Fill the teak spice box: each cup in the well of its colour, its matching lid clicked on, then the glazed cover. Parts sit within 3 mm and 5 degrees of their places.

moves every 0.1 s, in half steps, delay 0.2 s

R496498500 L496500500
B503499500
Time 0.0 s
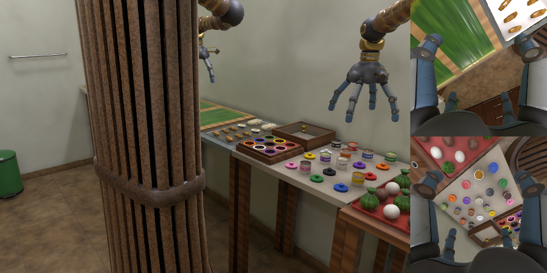C520 R639575532500600500429500570195t500390679i609500679m500609679r391500679e636464435 L488571709500600500571500430195t500610679i610500679m500390679r390500679e526488613

B512498500
L500500500 B521496500
B526495500
B525496500
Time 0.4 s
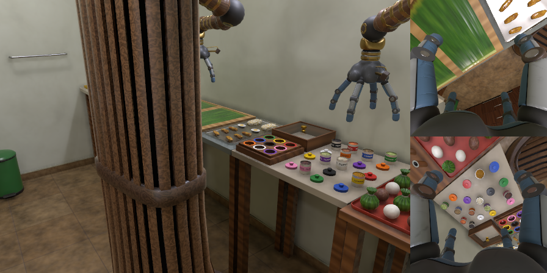C520 R641575533500600500429500570195t500390679i609500679m500609679r391500679e637464436 L490571710500600500571500430195t500610679i610500679m500390679r390500679e527488614

B518497500
B508498500
hold
hold
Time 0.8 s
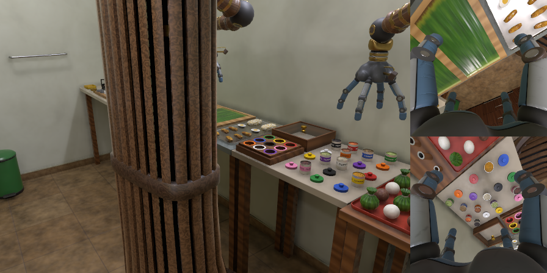C520 R651576540499600500429500570195t500390679i609500679m500609679r391500679e646464443 L500572717499600499571500430195t500610679i610500679m500390679r390500679e536488620

hold
hold
hold
hold
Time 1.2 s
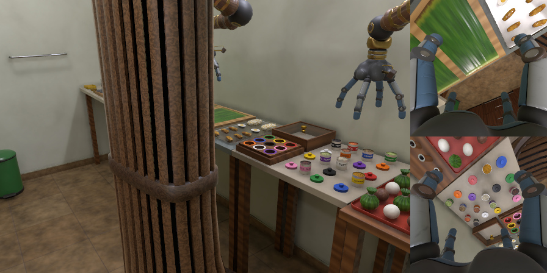C520 R648575538500600500429500570195t500390679i609500679m500609679r391500679e646464442 L497571715500600500571500430195t500610679i610500679m500390679r390500679e536488620

hold
L494496496
hold
R494498498 L494500498
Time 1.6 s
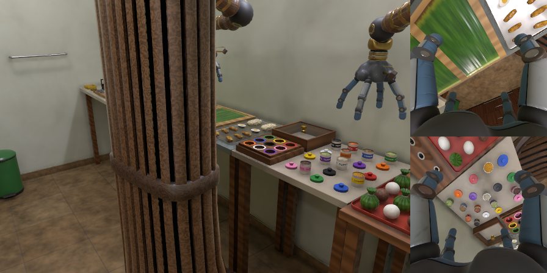C520 R650576539500600500428500570195t500390679i609500679m500609679r391500679e646464442 L499572716499600500571500430195t500610679i610500679m500390679r390500679e536488620

R498508500e502512510 L498510500e496510504
R498522502e502526510 L498524502e496522504
R498534502e502538508 L498536502e496536504
R498544502e500548508 L498546500e496544502
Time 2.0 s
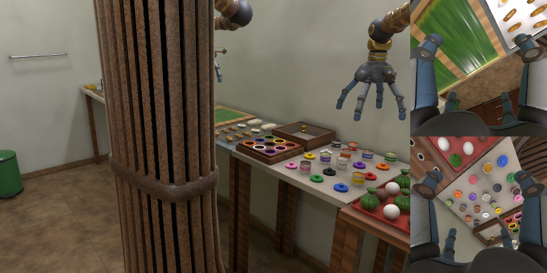C520 R649578539500600500429500570195t500390679i609500679m500609679r391500679e646467442 L498574716500600500571500430195t500610679i610500679m500390679r390500679e536491620

R498548500e500550508 L498550498e496546502
R496544498e500546508 L498546498e496544502
R496536498e502540506 L496536498e498540504
R496536498e502542506 L496536500e498540504
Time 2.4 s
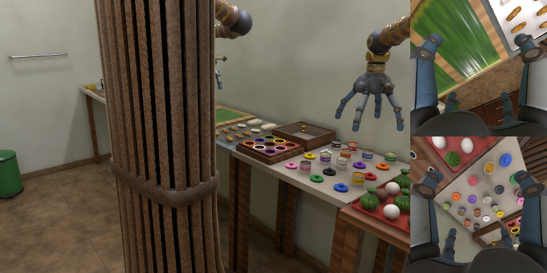C520 R649587539500600500429500570195t500390679i609500679m500609679r391500679e646474443 L499583716500600500571500430195t500610679i610500679m500390679r390500679e536498620

R496540500e502546508 L496542500e498542504
R496542500e500548508 L498546500e496544504
R498538500e502544508 L498540500e496542502
R498536500e502540508 L496538500e498540502
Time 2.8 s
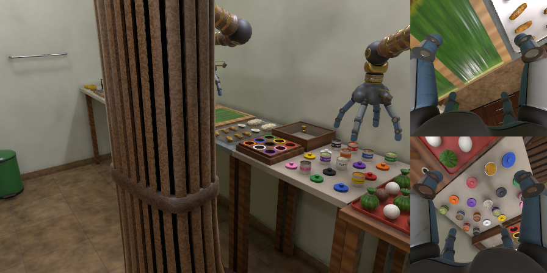C520 R649596539500600500429500570195t500390679i609500679m500609679r391500679e646484443 L498593716500600500571500430195t500610679i610500679m500390679r390500679e536507620

R498532500e502540508 L496534498e500538504
R496524500e502534506 L498524498e502532504
L498510500
hold
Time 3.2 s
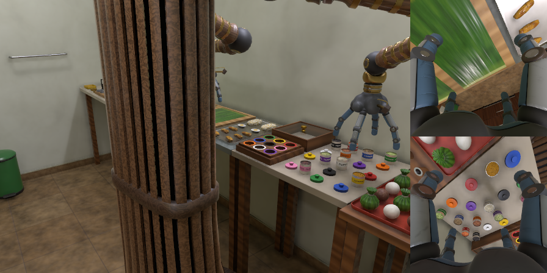C520 R649605539500600500429500570195t500390679i609500679m500609679r391500679e646492443 L498601716500600500571500430195t500610679i610500679m500390679r390500679e536516620

hold
hold
R498500500
Rt500502500i498500500m500498500r502500500 L496500500
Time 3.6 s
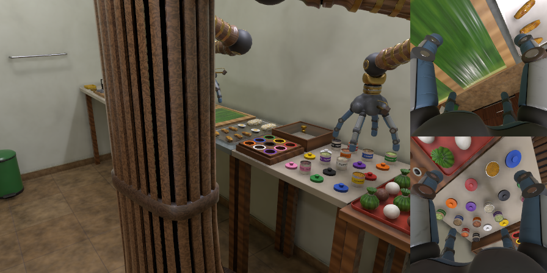C520 R649605539500600500429500570195t500390679i609500679m500609679r391500679e646494442 L498601716500600500571500430195t500610679i610500679m500390679r390500679e536518620

R500500504t500508500i492500500m500492500r508500500 L482500509
R502500510t500512500i488500500m500488500r512500500 L465500520
R507500516t500511500i489500500m500489500r511500500 L440500537
R511500522t500508500i489500500m500489500r511500500 L418500550
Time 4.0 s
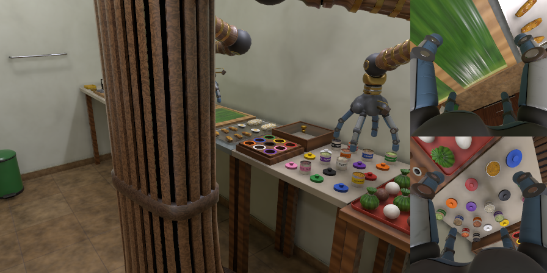C520 R650606540500600500429500570189t500396679i604500679m500604679r396500679e646494443 L496601717499600500571500430195t500610679i610500679m500390679r390500679e535518621

R515500527500492500500t500505500i489500500m500489500r511500500 L408502556e435492571
R519502533500484500500t500505500i489500500m500489500r511500500 L406502558e429488573
R524504537500478498500t500506500i489500500m500489500r511500500 L408498558e425490567
R526506539500474498500t500507500i489500500m500489500r511500500 L412498554e424492559
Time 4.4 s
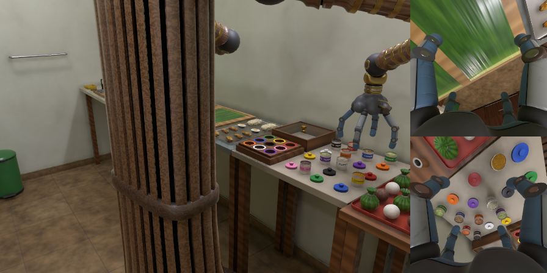C520 R653606545499600500426500567164t500406679i590500679m500590679r410500679e647495447 L479602729500600499571500430195t500610679i610500679m500390679r390500679e524518633

R528506541500472500500t500508500i489500500m500489500r511500500 L430498541
R528508541502472500500t500508500i489500500m500489500r511500500 L451498528
R526510539502472498500t500509500i489500500m500489500r511500500 L475498513
R526512537500472498500t500509500i489500500m500489500r511500500
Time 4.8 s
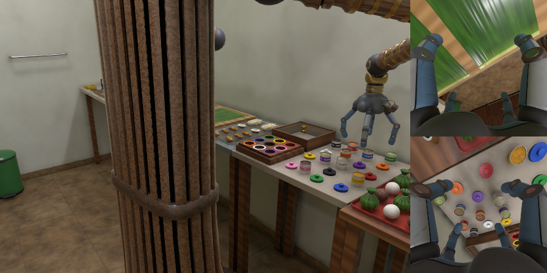C520 R659608554499600499414500550143t500415679i577500679m500577679r423500679e649495457 L462602739500600499571499430195t500610679i610500679m500390679r390500679e509515647

R528512539500472500500t500509500i488500500m500488500r512500500e502506558
R526514539502472500500t500509500i488500500m500488500r512500500e502504556
R524516537502472498500t500510500i488500500m500488500r512500500e498514552
R524518537500472498500t500511500i487500500m500487500r513500500e494520552 L498498498
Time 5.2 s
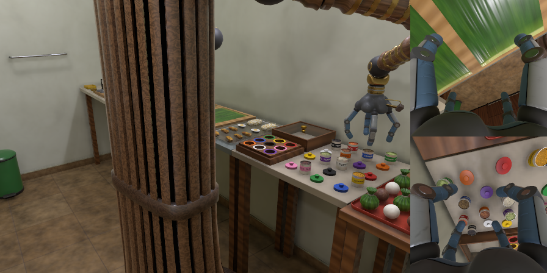C520 R666611563499600499405499530119t500426679i564500679m500564679r436500679e650497468 L460602741500600500571500430195t500610679i610500679m500390679r390500679e506515648

R521520533500472498500t500512500i487500500m500487500r513500500e494518552
R519524527502472498500t500512500i487500500m500487500r513500500e494518546
R513524519502472498500t500513500i487500500m500487500r513500500
R509522512502472500500t500513499i494500499m500494499r506500499
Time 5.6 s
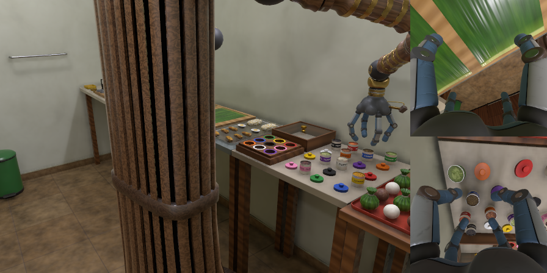C520 R671615571500600499400500509090t500440679i549500679m500549679r451500679e650499478 L460602741500600500571500430195t500610679i610500679m500390679r390500679e506515648

R502518506502474500500t500513499i494500499m500494499r506500499
R502512500500480498500t500513500i496500500m500496500r504500500
R500506498500490498500t500501499i496500499m500496499r504500499
Rt500504498i489500497m500489497r511500497
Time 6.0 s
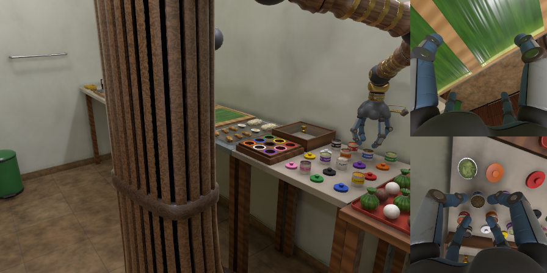C520 R673621574500600500401500487062t500457679i539500679m500539679r461500679e648503483 L460602741500600500571500430195t500610679i610500679m500390679r390500679e506515648

Rt500503500i499500500m500499500r501500500
Rt500505500i496500499m500496499r504500499
Rt500508498i492500497m500492497r508500497
Rt500501501i503500501m500503501r497500501
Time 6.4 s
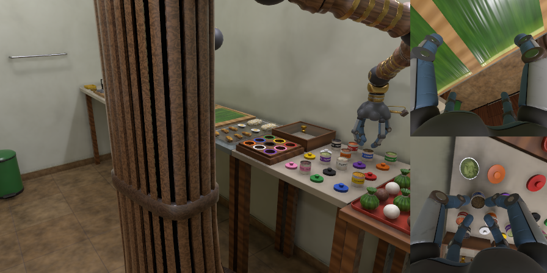C520 R673621574500600500401500485053t500461678i533500678m500533678r467500678e648503483 L460602741500600500571500430195t500610679i610500679m500390679r390500679e506515648

Rt500501500i499500500m500499500r501500500
R498498496t500498502i507500503m500507503r493500503 L498496496
hold
hold
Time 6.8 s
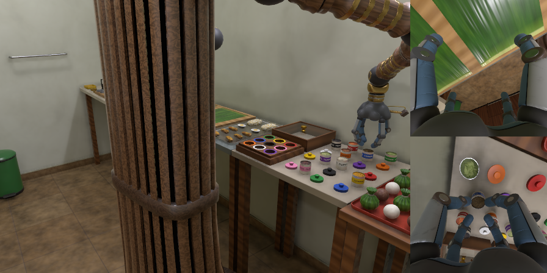C520 R673621574500600500401500486049t500464678i533500677m500533677r467500677e648503483 L460602741500600500571500430195t500610679i610500679m500390679r390500679e506515648

hold
R502514500500498500500i501500500m500501500r499500500
R504532500
R500538498e489524522
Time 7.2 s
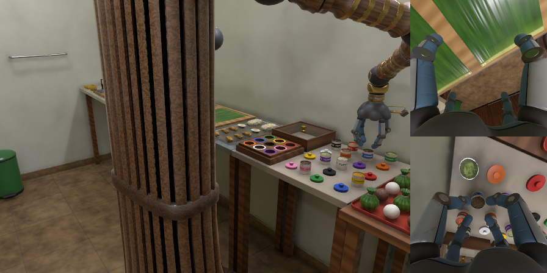C520 R673621574500600500401500485053t500464679i536500679m500536679r464500679e648503483 L460601741500600500571500430195t500610679i610500679m500390679r390500679e506515648

R500532498t500503500i497500500m500497500r503500500
R498524498t500505500i495500500m500495500r505500500
R498516498t500505500
R500506498t500505500i495500500m500495500r505500500
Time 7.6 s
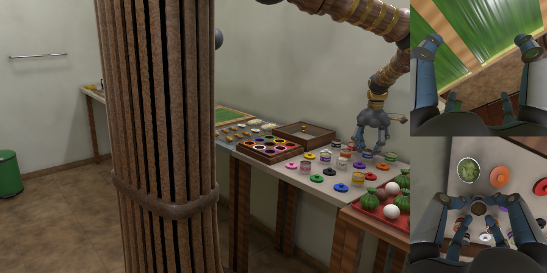C520 R673630574500600500401500485049t500466679i534500679m500534679r466500679e646508486 L460601741500600500571500430195t500610679i610500679m500390679r390500679e506515648

R500500498t500505500i495500500m500495500r505500500
Rt500505500i495500500m500495500r505500500
Rt500501500i495500500m500498500r505500500
Rt500503498i495500497m500494497r505500497
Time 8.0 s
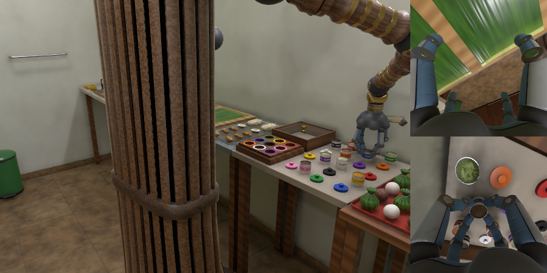C520 R673631574500600500401500485040t500471679i530500679m500530679r470500679e646509486 L460601741500600500571500430195t500610679i610500679m500390679r390500679e506515648

R498500498t500509495i487500493m500486493r513500493
Rt500514493i480500489m500480489r520500489
Rt500514493i480500490m500480490r520500490
R500488498
R500470498
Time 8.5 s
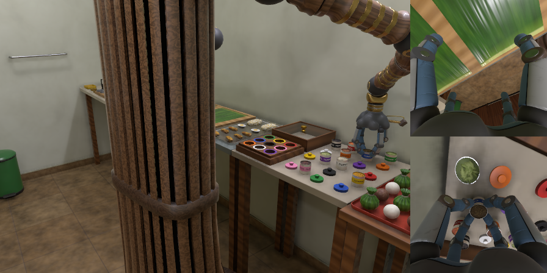C520 R673631574500600500401500485037t500472678i528500678m500528678r472500678e646509486 L460601741500600500571500430195t500610679i610500679m500390679r390500679e506515648

R492454500500502500500
R478446505500504500500e510470500
R457448514500504500500e508472506
R433454525500506500500e505480514
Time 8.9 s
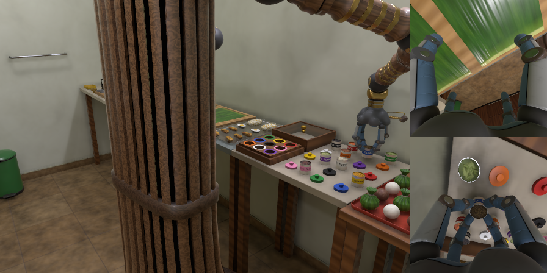C520 R672624574500600500401500486036t500472678i528500678m500528678r472500678e648504484 L460601741500600500571500430195t500610679i610500679m500390679r390500679e506515648

R413464530500508502500e503484522
R407472532500508502500
R405478534500506500500
R405482534500506500500
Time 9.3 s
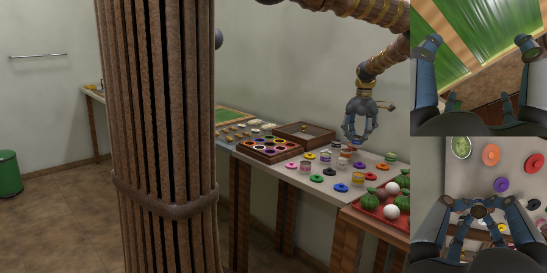C520 R659616579500600500400500490036t500472678i528500678m500528678r472500678e649499485 L460601740500600500571500430195t500610679i610500679m500390679r390500679e506515648

R403488532500508502500e492504546
R403490532500508502500
R403490534500506502500
R403492534500506502500
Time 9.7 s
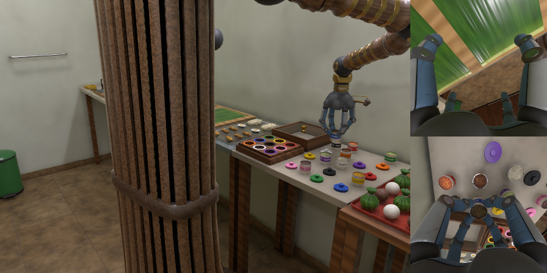C520 R638612587501600500400501496036t500472678i528500678m500528678r472500678e648499491 L460601741500600500571500430195t500610679i610500679m500390679r390500679e506515648

R403494534500506500500e482512559
R405494534500506500500e479510565
R403496532500508502500e477514561
R403498532500508502500
